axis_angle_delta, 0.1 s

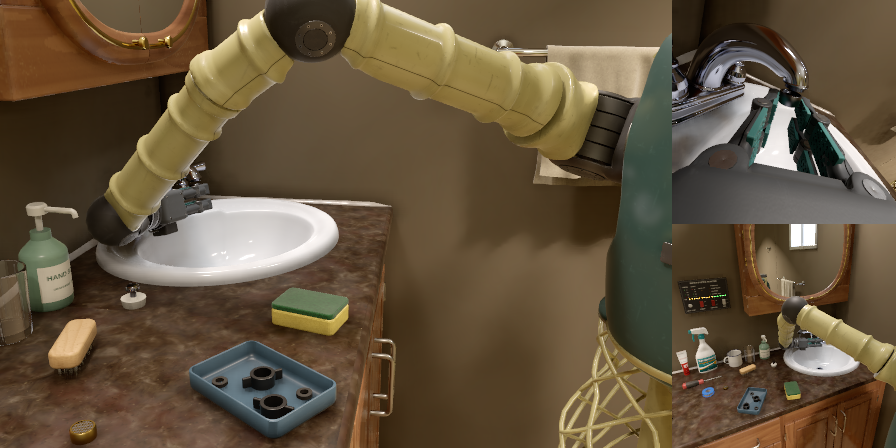R 522 -785 73, -85 -51 -9, -52 82 23, 23. Camera 1003 316 397, -57 -76 -31, -80 60 1

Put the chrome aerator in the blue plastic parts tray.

position: 0.2 0.5 0.1; rotation: 0.01 0.01 1.00 4.0; gripper: 0.0
